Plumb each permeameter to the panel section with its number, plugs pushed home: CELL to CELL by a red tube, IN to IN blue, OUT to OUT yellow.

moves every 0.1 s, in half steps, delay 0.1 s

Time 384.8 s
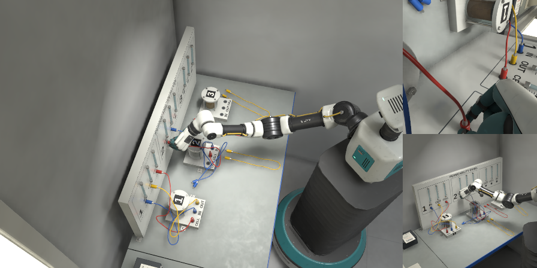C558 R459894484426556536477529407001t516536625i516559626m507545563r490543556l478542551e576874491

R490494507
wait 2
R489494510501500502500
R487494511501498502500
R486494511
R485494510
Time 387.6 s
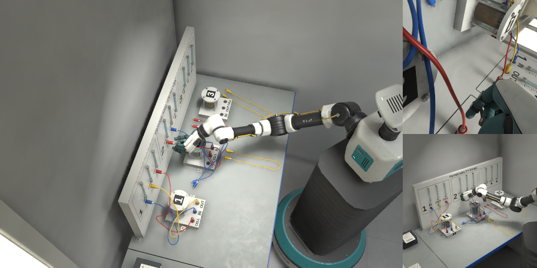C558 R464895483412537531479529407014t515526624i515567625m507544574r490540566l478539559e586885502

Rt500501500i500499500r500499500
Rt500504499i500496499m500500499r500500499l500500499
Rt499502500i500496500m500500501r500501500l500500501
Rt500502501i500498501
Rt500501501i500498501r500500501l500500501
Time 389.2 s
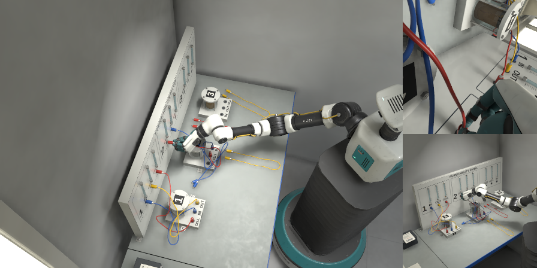C558 R463894483412537531479529407000t516537624i517554624m506544569r490540561l479540556e585885500

R483494506
R480496510m500500497r500501497l500501498
R478496510
R477496511m500500497l500501498
hold
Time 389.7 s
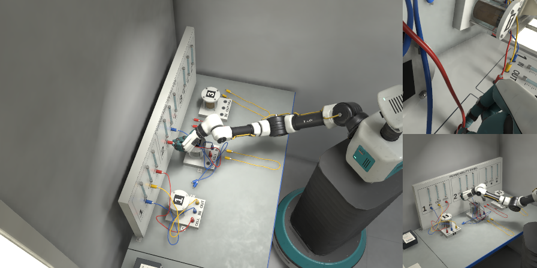C558 R462894483413538531479528406000t517537624i517553624m506544565r490541557l479541553e584884500

Rm500501498r499501499l500501499
Rt499505498i500496499m500501500r499502500
hold
Rm500500502r500501501l500499501
R487498511t499501499i500501500m500498503r500500502l501498502
R491498509t499494500i499509501m500500504r501497504l500499503
R499496507t499490501i499514502m500499505r500499504l500500505
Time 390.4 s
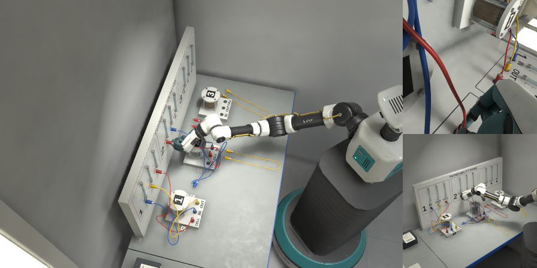C558 R461894483412537530479528406000t516537623i517553624m506544565r490542558l478541552e584883499

R512494501t499489501i498515502r500499503l500499504
R532490493i498515502m500500502r500500502l500500502
R554484483t500497500m500500502r500500502l500500502
R558480481i500501500m500500502r500500502
R549482486i500498500m500500502r500500502
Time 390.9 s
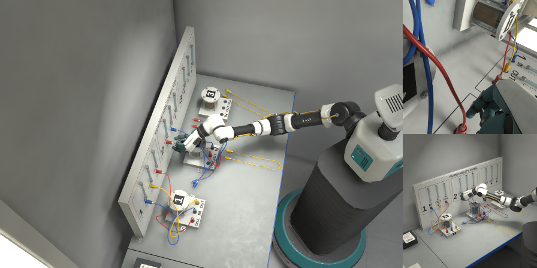C558 R465893483412537531479528407016t515526624i515571625m506544570r490540562l478540557e587886503

R527490491i500497500m500500502r500500502l501500501
Rm500500502r500500502
Rm500500502l501499501
Rm500500502
hold
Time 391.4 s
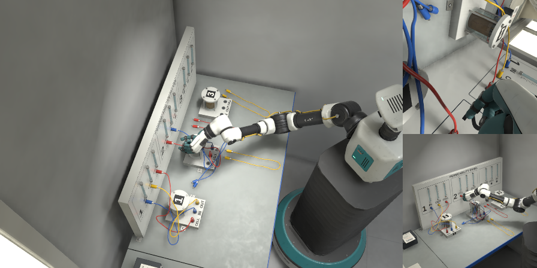C558 R472892481412537531479529407015t515525624i515568625m507543573r490540565l479540559e591888506

R513494498t500502500i500496499
R528490498499504498500t501511498i502488497m500500498r500500498l500500499
R554488496499508498500t500504499i501495499m499500500r500499500l500499500
R583486493496514497500t501513497i502488497m500500498r500500498l500500498
R609492492495518498500t499495502i498506502m500500501r500500501l500500501
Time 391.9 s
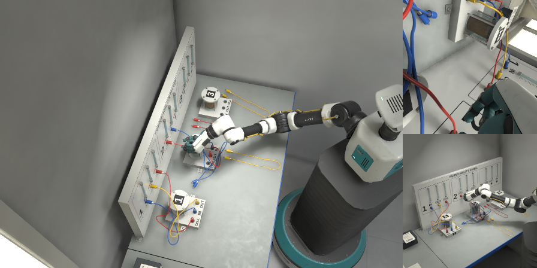C558 R476891480413538533477528407005t516532623i516560624m506543573r490540565l479539559e593889509

R624496494492520497500t499494502
R629508496490520498500t499492502i498509502
R630520498488518499500r500500501
R624536500486516498500
R620550505484512499500
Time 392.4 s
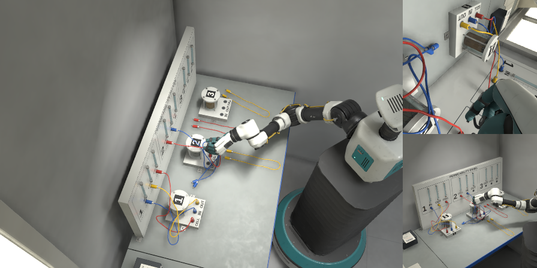C558 R504892480420541543464523410012t515528624i515566625m506543574r490540566l479539560e610893523

R609566510481510498500
R596582514479506497500
R577592516477502493500
R560600518476500492500
R542590518479498493500
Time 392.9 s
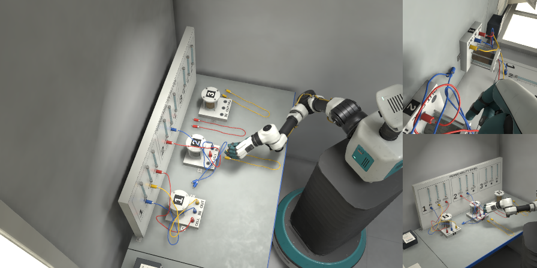C558 R529909482423550541458509410012t515528624i515566625m507543574r490540566l479539560e630887540

R524570513484498494500
R510542506491498495500
R503518501
hold
R501498497500500500500
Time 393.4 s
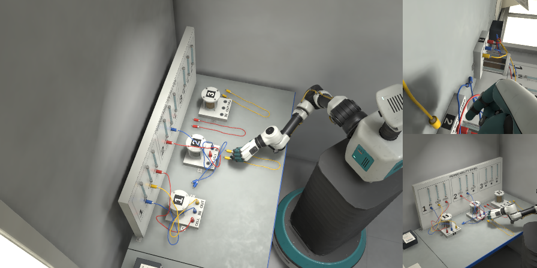C558 R535924485425558534459500409012t515528624i515566625m507543574r490540566l479539560e638885543

hold
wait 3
R498498496
R496498495
hold
hold
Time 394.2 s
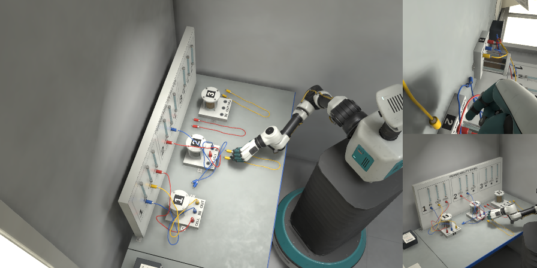C558 R534924485425558534459500409012t515528624i515566625m506543574r490540566l479539560e638885543

hold
R496506497
R493516499
R486532502
R481540507
R481544507
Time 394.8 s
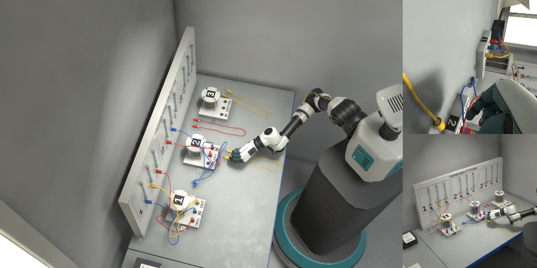C558 R533928485426558534459500409012t515528624i515566625m507543574r490540566l479539560e639888540

R485540505
R492534502
R497528499
R501518497
R501512497
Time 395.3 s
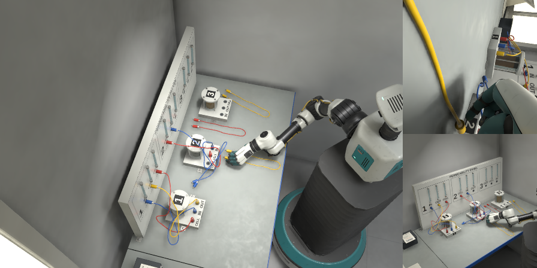C558 R530937487425558534459500409012t515528624i515566625m506543574r490540566l479539560e641895533

hold
hold
hold
Rt501506500i501495500
hold
R500500500500500500500t501506500
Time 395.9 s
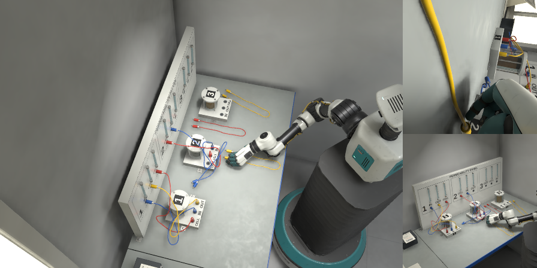C558 R530939487425557534459500409011t514528624i515566625m507543574r490540566l479539560e641896532

Rt501505500i501494500
R500500500500500500500t500505500
Ri501494500
Rt501506498i501492498
Rt502516494i503482493m500500498r500500497l500500498
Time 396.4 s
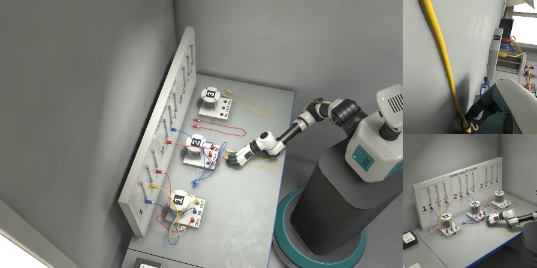C558 R530939487425557533459499409003t515535625i515562626m506543574r490540566l479539560e641896532

Rt503525489i505473488m500500497l501500497
Rt503527488i505472486m500500497r500500497
Rt503527488i505471486m500500497r500500497l501501497
Ri505471486m500500497r500500497
Rm500500497r500500497l500500498
